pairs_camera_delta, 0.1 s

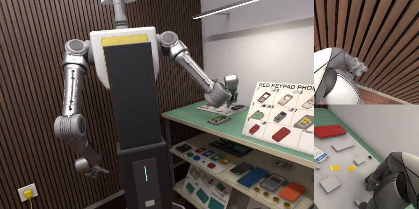R 518 11 1402, -1 95 32, 55 -26 79, 12, tips 16 31 122, 18 70 124, 7 47 80, -11 44 71. L -357 439 1263, 64 45 63, 77 -31 -56, 104, tips 9 10 133, 25 -112 135, 6 -113 135, -11 -113 131. Base. Camera 1319, -11 -96 -25

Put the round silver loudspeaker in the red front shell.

R: position x=+11 y=-6 z=+20 rotation rx=+0.6 ry=+9.8 rz=+2.0 grip=+1 thumb thumb_x=+0 thumb_y=+0 thumb_z=+0 index index_x=+0 index_y=+0 index_z=+0 middle middle_x=+0 middle_y=+0 middle_z=+0 ring ring_x=+0 ring_y=+0 ring_z=+0 | L: position x=+0 y=+0 z=+0 middle middle_x=+0 middle_y=+0 middle_z=+0 | base forward=+0 left=+0 turn_left=+0.0
